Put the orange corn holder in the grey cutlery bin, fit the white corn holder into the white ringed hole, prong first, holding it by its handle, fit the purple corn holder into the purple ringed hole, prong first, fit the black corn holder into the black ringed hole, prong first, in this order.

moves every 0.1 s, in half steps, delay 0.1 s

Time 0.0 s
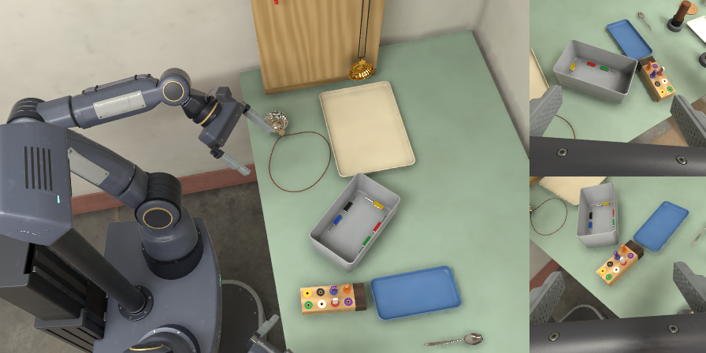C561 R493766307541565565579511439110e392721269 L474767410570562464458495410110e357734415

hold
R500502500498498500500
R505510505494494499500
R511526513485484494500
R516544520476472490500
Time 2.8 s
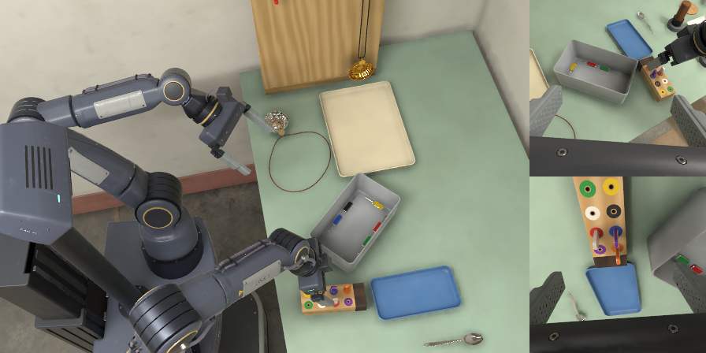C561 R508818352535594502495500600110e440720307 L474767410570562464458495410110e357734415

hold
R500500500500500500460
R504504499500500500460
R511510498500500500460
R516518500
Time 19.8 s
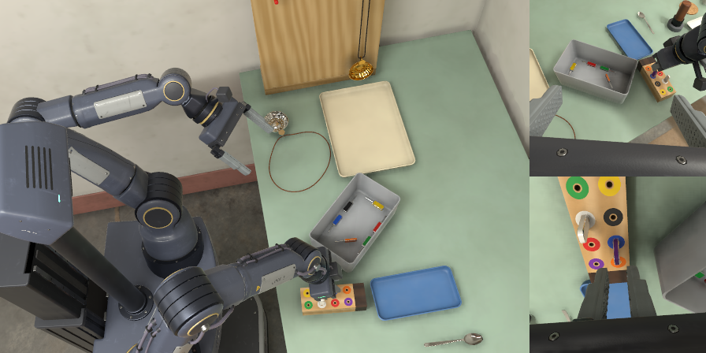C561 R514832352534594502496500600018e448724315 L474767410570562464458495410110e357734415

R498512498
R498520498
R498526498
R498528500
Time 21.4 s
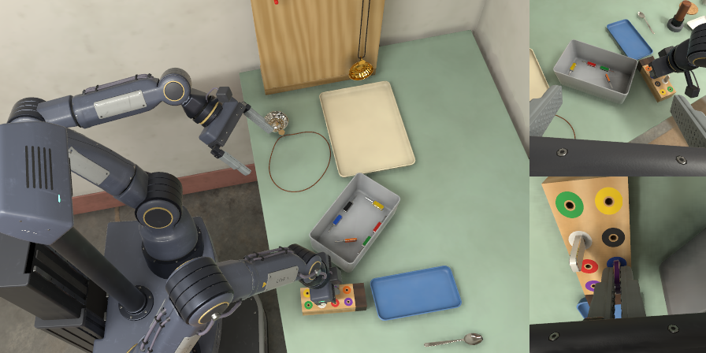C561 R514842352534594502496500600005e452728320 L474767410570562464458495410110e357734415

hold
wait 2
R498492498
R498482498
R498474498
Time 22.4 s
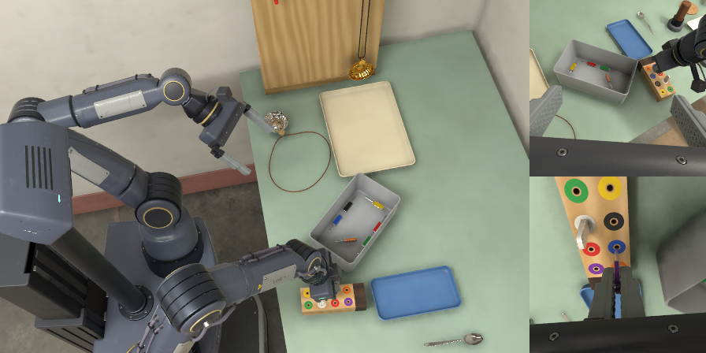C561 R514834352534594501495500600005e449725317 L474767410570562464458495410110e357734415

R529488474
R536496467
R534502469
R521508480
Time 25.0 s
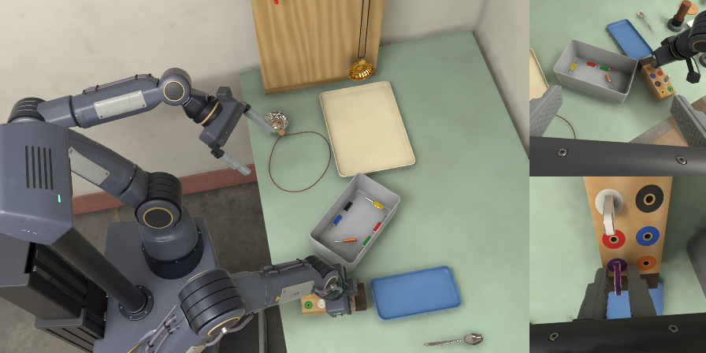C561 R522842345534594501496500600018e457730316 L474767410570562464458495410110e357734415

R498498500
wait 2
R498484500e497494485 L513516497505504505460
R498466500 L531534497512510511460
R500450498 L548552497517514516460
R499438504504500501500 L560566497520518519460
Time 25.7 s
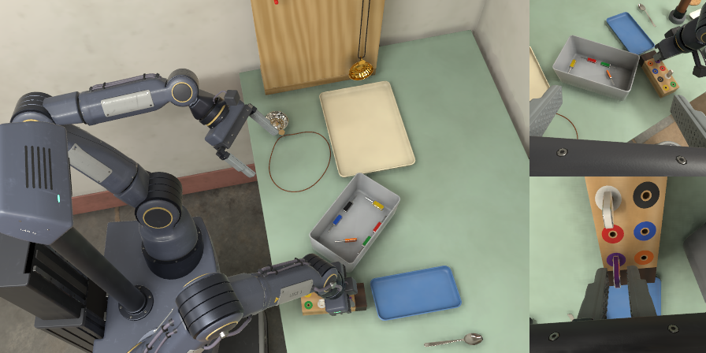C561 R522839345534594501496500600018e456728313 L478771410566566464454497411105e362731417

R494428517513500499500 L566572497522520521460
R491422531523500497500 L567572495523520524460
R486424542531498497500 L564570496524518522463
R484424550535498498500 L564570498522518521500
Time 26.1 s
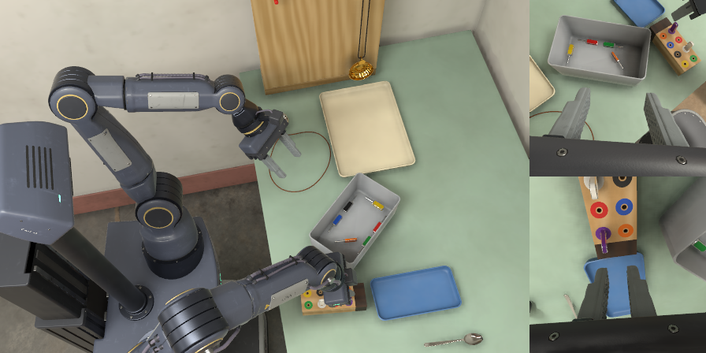C561 R521824349535593510496491599018e449724305 L492786409548581467442502419047e388721424

R484424554537500498500 L566570499522520521500
R484424554538500496500 L566570501524520522500
R484424550538500496500 L564568500524518520500
R482424549537500498500 L566570499524520522500
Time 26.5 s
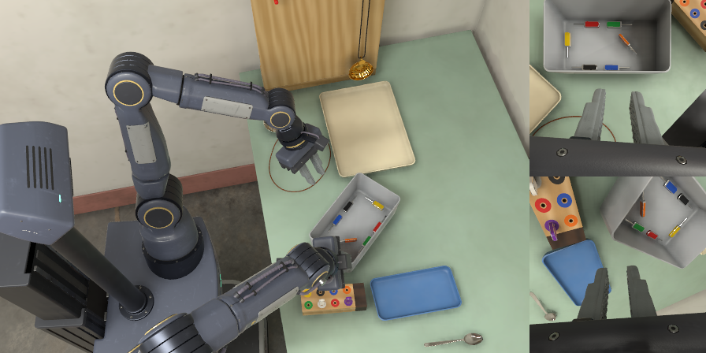C561 R518808360537586535494464593018e444721294 L507802409529593476430504429024e417720428

R487438540531500499500 L566568499522520521500
R491456529523500497500 L566568501522518521500
R493474515 L567568501524520522500
L562562500522526519500
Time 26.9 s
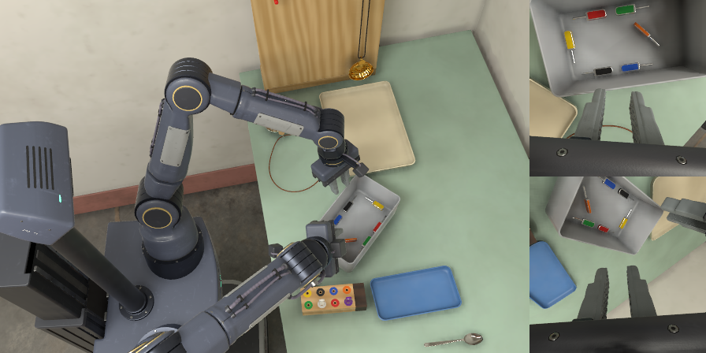C561 R516794369539575554494444583018e441720287 L522818410510599490420502441024e445727426

R498498500 L537538500516556510500
L510510500506590501500
L498498502500604498500
L498496502498608498500
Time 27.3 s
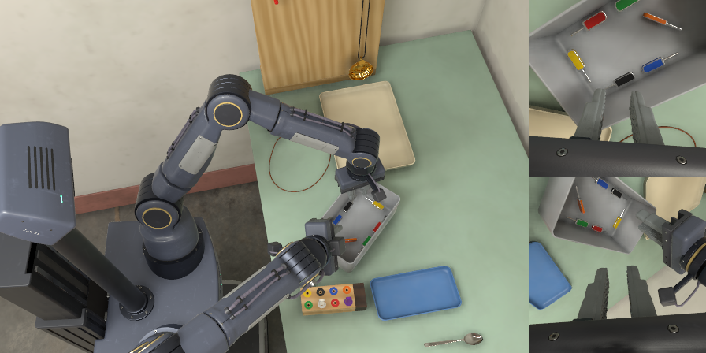C561 R516793370539574554494443582018e440720287 L531827410499600500402499479024e461736423

L498498500500608500500
L498498498500600500500
L498498498500562500500
hold
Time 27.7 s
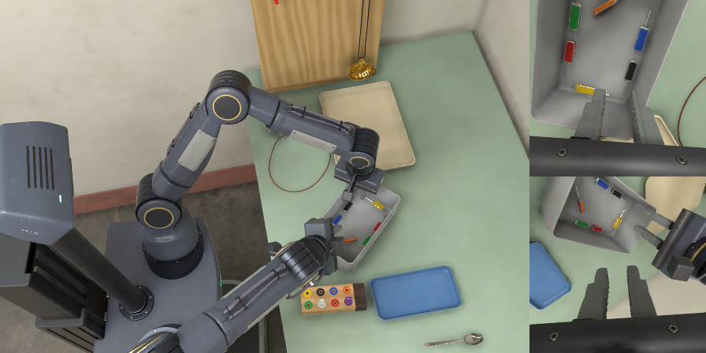C561 R516793370539574554494443582018e440720287 L531827410500600500417500555024e460738428

hold
hold
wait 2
L496496499
hold
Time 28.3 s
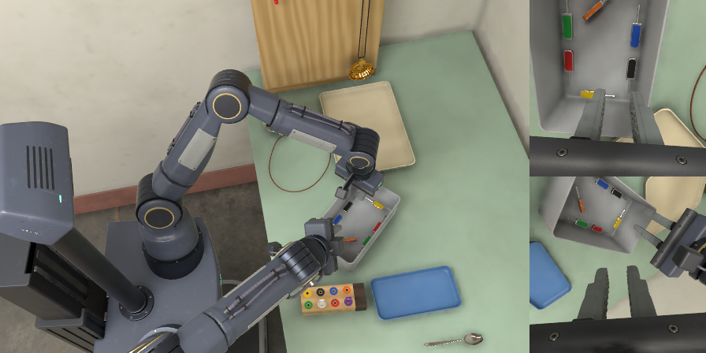C561 R516793370539574554494443582018e440720287 L531827410500600500423500563024e461738428

hold
hold
L496518499
L494538501
L493556503e516520510
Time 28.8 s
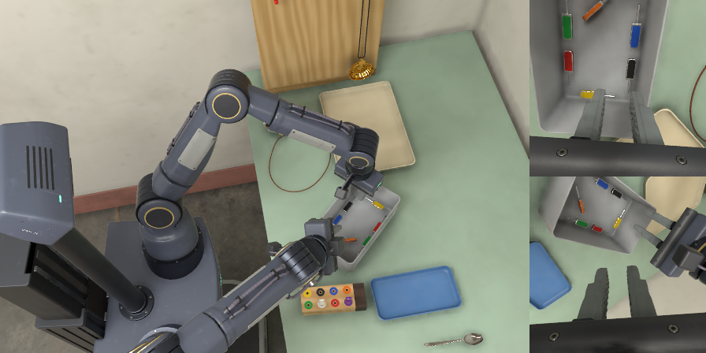C561 R515793370539574554494443582018e440720287 L530828410500600500423500563024e461738428

L496566501
L498574500
R498498500 L498568498
L498552500
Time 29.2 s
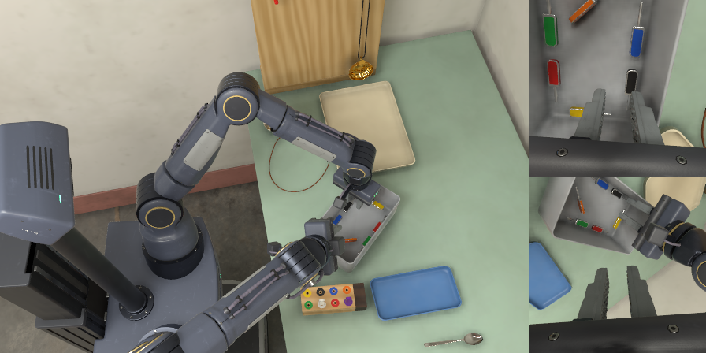C561 R515793370539574554494443582018e440720287 L530843410500600500422500563024e465743429

L498536500
L498522500
L498514500
L500506498
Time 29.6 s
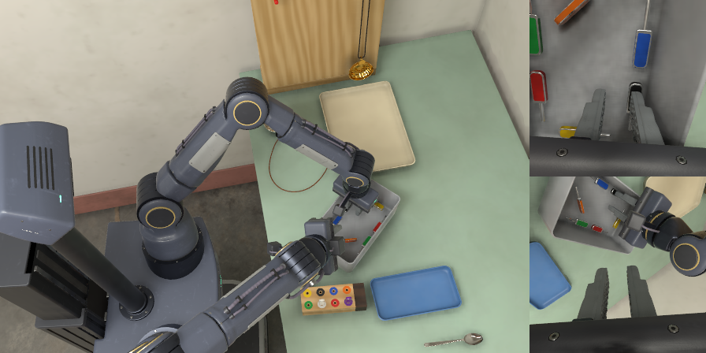C561 R516793370539574554494443582018e440720287 L530852410500600500422500563024e469747429

L503502497
L508502492
L511502488
L511502486
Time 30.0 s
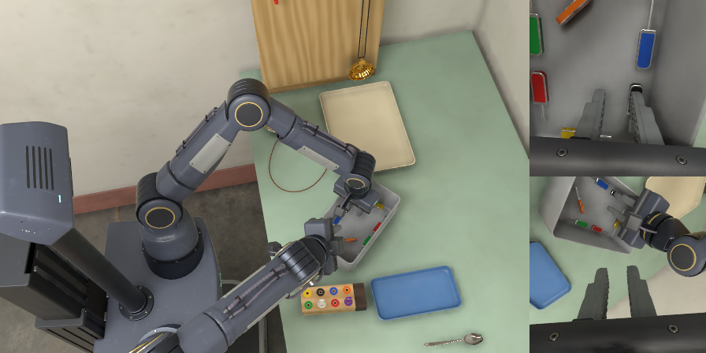C561 R515793370539574554494443582018e440720287 L531852410500600500422500563024e470748429

L511502486
L506502491
hold
hold
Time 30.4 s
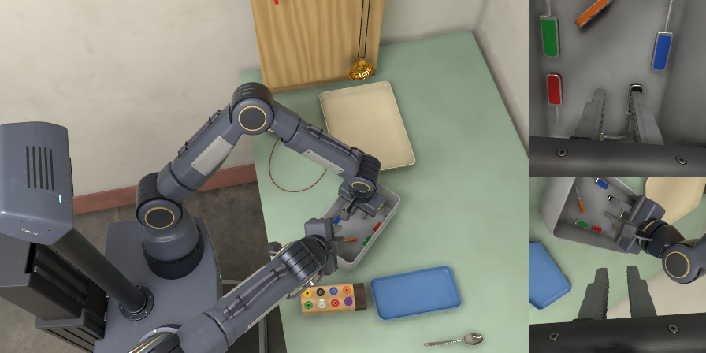C561 R516793370539574554494443582018e440720287 L533852407500600500422500563025e472749427

L498496500
L498490502
L496488516
L494492527
L494500527
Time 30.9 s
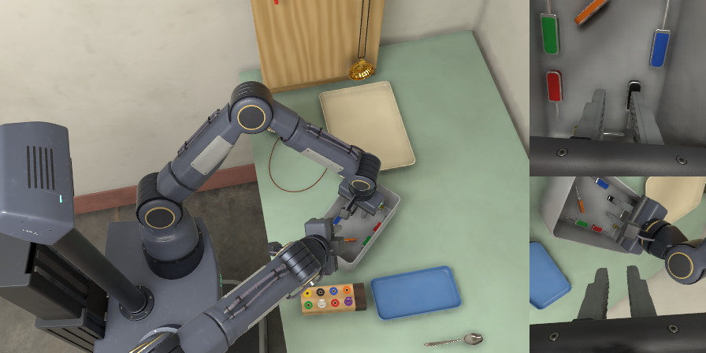C561 R516793370539574554494443582018e440720287 L533851409500600500423500563024e471748428

L496504519
L498508510
L500510502
L498506500
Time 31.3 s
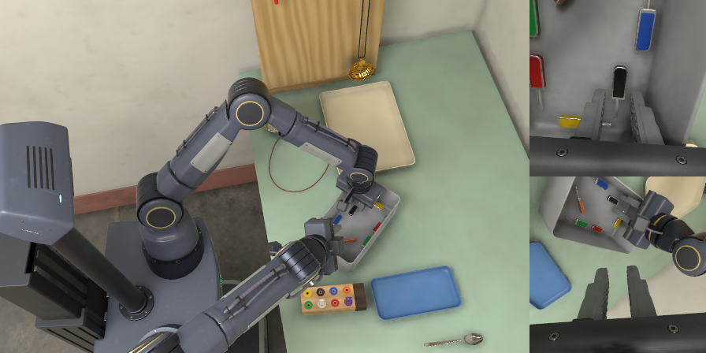C561 R515793370539574554494443582018e440720287 L532852413500600500422500563024e470749430

hold
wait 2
L498498498500500500476
hold
hold
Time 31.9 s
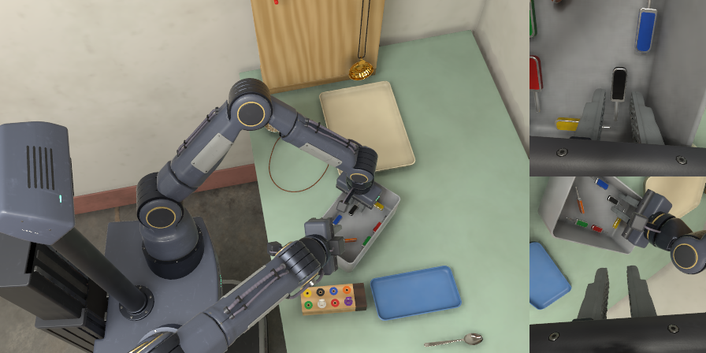C561 R515793370539574554494443582018e440720287 L532853413500600500422500563024e470749430

hold
hold
hold
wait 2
L498486500
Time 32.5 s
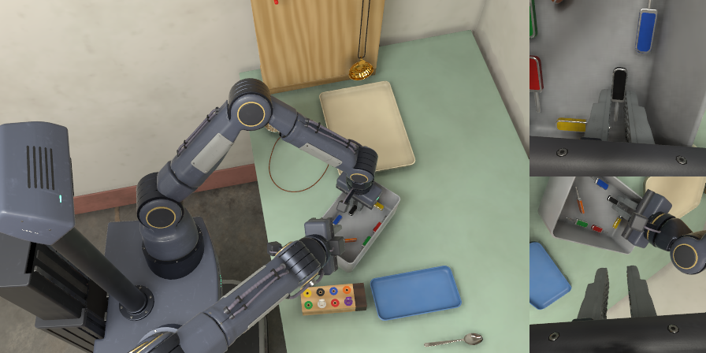C561 R515793370539574554494443582018e440720287 L532853413500600500422500563013e470749430

L498468500
L498434498e476476505
L499404496
L495394493496498501500
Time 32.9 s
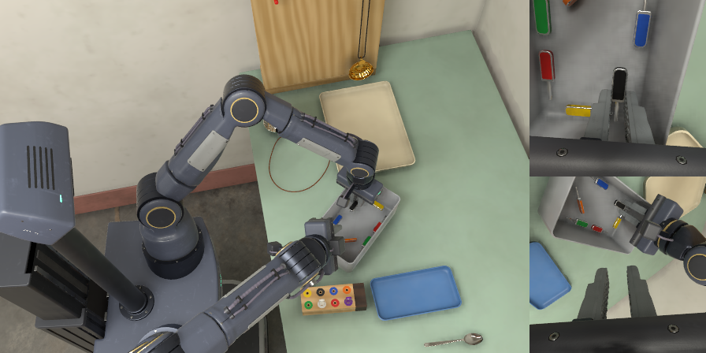C561 R516793370539574554494443582018e440720287 L532843413500600500422500563013e467746430

L493398484491494502500
L491428477482488506500
L489460469473484508500
L487480466467480509500
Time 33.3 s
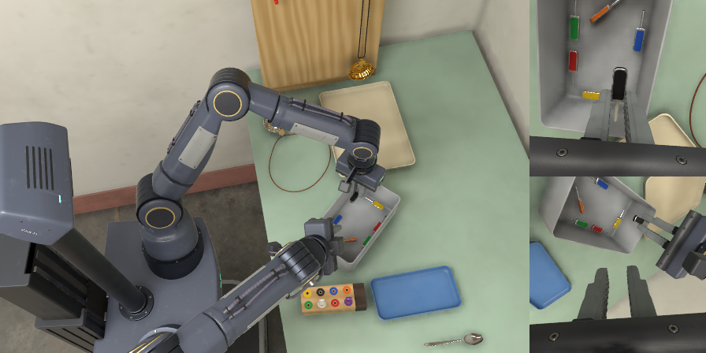C561 R515793370539574555494443582018e440720287 L531825409498599490419504558013e460739430

L485486466468480507500
L487486466468480507500
L488484464467480509500
L488486464467480509500
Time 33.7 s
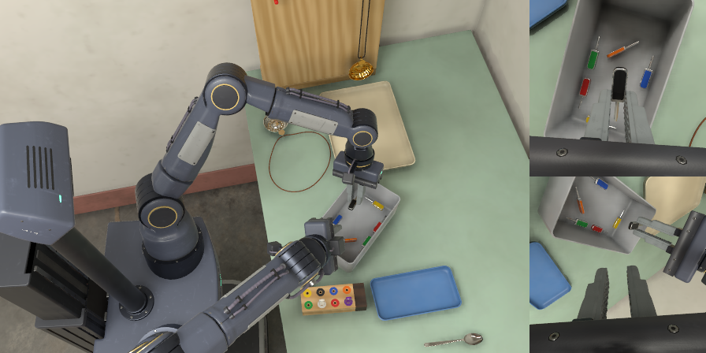C561 R515793370539574554494443582018e440720287 L529821402495594466410511543013e459740435

L488486464468480507500
L487484466468480507500
R500500500 L489484467467480509500e489512528
R516502504502500500500 L491484469467480509500e489514528
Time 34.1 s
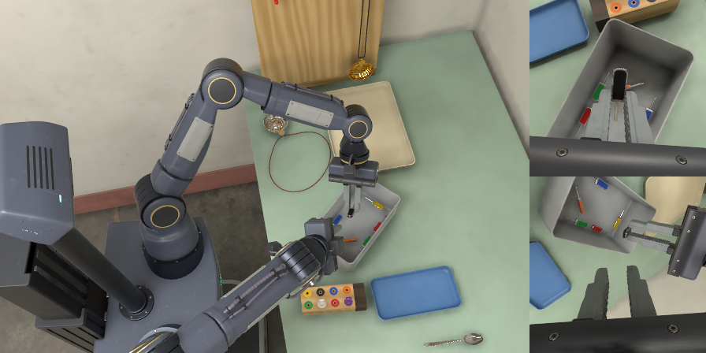C561 R515793370539574554494443582018e440720287 L526818394497582443404514526013e456741439

R533508510 L489484469467480509500e488512526
R536526521 L489482467467480509500
R528538529 L491482467470480507500
R515538526 L491486475476484505500
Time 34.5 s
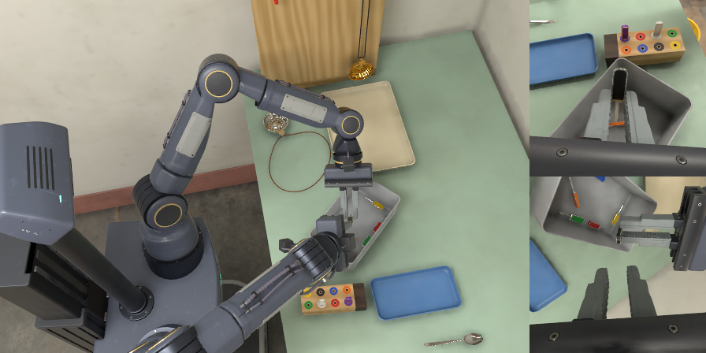C561 R522798374538574555494443582018e446722290 L524815387502566425401511507013e453744445

R504526519 L492488482483490504500
R498514510 L494492488489494504500
hold
hold
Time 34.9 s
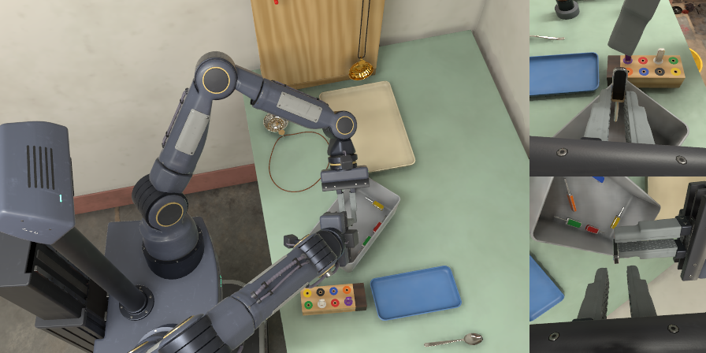C561 R524803377538574555494443582018e451724295 L523813384506557418400508499013e452744447

hold
R499504504
R498512508
R500518510
R499518512
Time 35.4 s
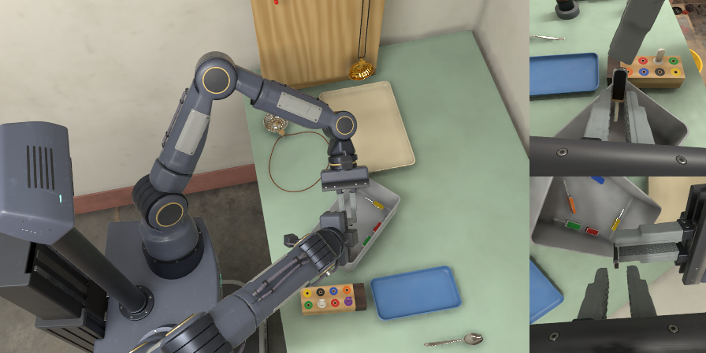C561 R524805379538574555494443582018e452725296 L524813384506557418400508499013e452744448

R499518512
R499518512
R500512508
R499508506
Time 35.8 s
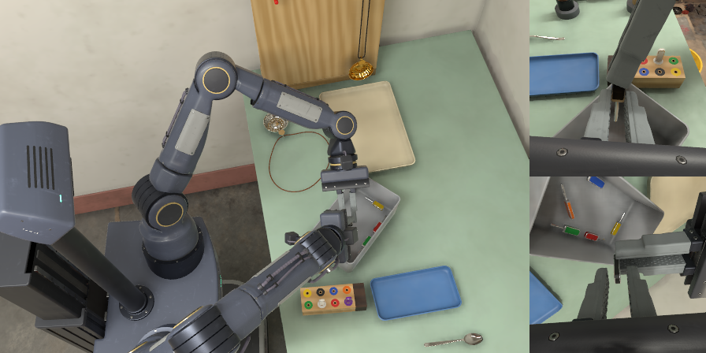C561 R524809382538574555494443582018e454726299 L524813384506557418400508499013e452744448

R498504502
hold
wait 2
R498498500500500500482
hold
